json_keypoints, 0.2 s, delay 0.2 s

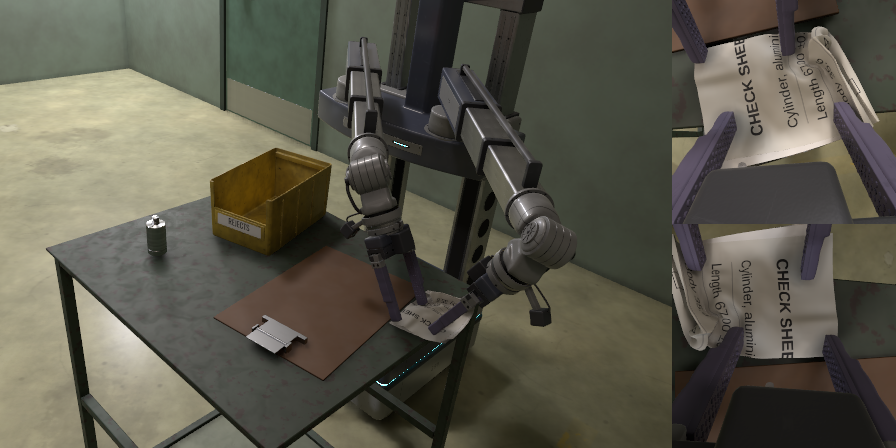R 660 505 18, 0 51 -86, 100 0 0, 64. L 630 573 19, 0 -52 -86, -100 0 0, 79. Camera 1398 955 623, -67 -57 -47, -68 72 9
{"right": {"points": [660.1, 443.9, 121.6, 618.3, 504.7, 18.1, 702.3, 504.3, 18.0]}, "left": {"points": [629.7, 635.1, 122.0, 580.9, 573.0, 19.1, 679.4, 573.3, 19.3]}}

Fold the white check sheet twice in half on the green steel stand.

{"right": {"points": [644.7, 471.7, 121.6, 602.8, 532.5, 18.1, 686.6, 532.0, 17.8]}, "left": {"points": [614.6, 660.1, 121.1, 565.6, 599.4, 17.4, 664.2, 599.5, 17.7]}}
